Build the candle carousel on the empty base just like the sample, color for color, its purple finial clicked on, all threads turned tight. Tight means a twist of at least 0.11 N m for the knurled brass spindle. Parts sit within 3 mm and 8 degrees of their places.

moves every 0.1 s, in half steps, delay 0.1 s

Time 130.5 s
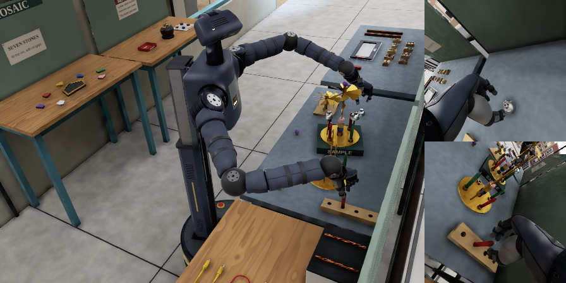C536 R592749503524596487547500588024t515528624i523565625m506566625r490540566l478539559e494709485 L664755666500600500402500478023t515479625i515427626m507456574r490459566l479460559e578684709

hold
R501500503
hold
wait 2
R501518498500498500500
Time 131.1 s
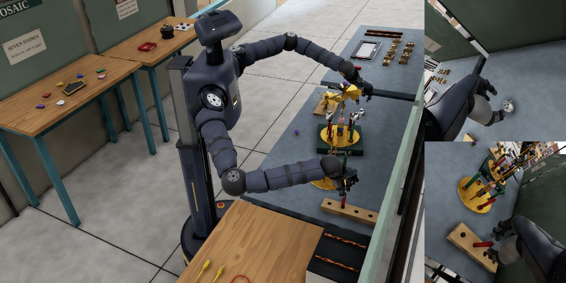C536 R592749503524596487547500588024t515528624i523565625m506566625r490540566l478539559e494709485 L664755666500600500402500478023t515479625i515427626m507456574r490459566l479460559e578684709

R499536497
R499546497
R501542498
R500532500
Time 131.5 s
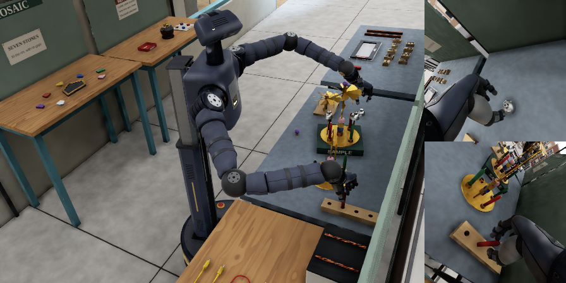C536 R592755502524596487546500589024t515528624i523565625m506566625r490540566l478539559e494712486 L664755666500600500402500478023t515479625i515427626m507456574r490459566l479460559e578684709

R500520500
R500510500
hold
hold
